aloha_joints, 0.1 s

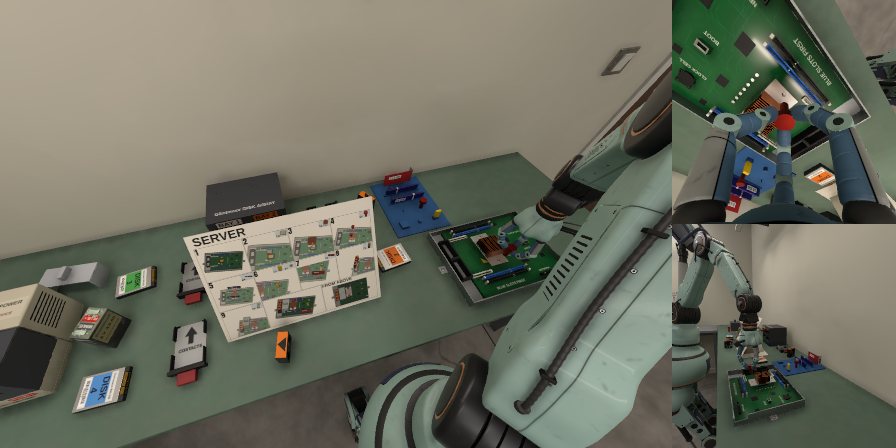R joints 54 27 109 8 40 -166, 270 -384 108, 0 -1 -100, -29 96 -1, 19, tips 0 -16 146, 16 9 146, -16 9 146. Torso joints 300. Base. Camera 43 190 695, 59 -17 -79, -27 -96 0
[0.943, 0.479, 1.899, 0.133, 0.699, -2.904, 0.13, 0.000, -0.016, 0.146, 0.016, 0.009, 0.146, -0.016, 0.009, 0.146, 0.300, 0.000, 0.000, 0.000]

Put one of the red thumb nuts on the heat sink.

[0.942, 0.495, 1.902, 0.136, 0.680, -2.907, 0.03, 0.000, -0.004, 0.140, -0.001, 0.002, 0.137, 0.001, 0.000, 0.137, 0.300, 0.000, 0.000, 0.000]
